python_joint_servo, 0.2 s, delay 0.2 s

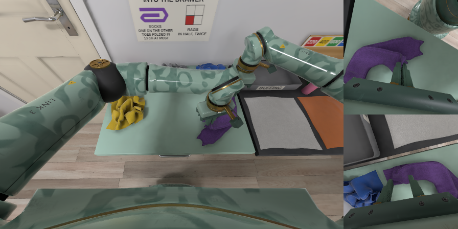R joints 81 44 -78 88 -138 106 -82, 552 -270 822, 0 -1 -100, -100 -1 0, 42. L joints 86 -12 -95 78 -133 98 -104, 399 -149 808, -2 -6 -100, -26 97 -5, 4. Torso joints 253. Base. Head 0 60. Camera 169 0 1270, 50 0 -87, 0 -100 0
right.servo_j([1.411, 0.777, -1.356, 1.533, -2.415, 1.853, -1.431])
right.gripper.move(0.042)
left.servo_j([1.503, -0.206, -1.664, 1.354, -2.319, 1.708, -1.823])
left.gripper.move(0.004)
torso.move(0.253)
base.move(0.000, 0.000, 0.000)
head.move(-0.001, 1.052)

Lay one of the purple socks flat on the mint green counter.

left.servo_j([1.498, -0.237, -1.681, 1.280, -2.303, 1.677, -1.907])
left.gripper.move(0.000)
head.move(-0.001, 1.053)
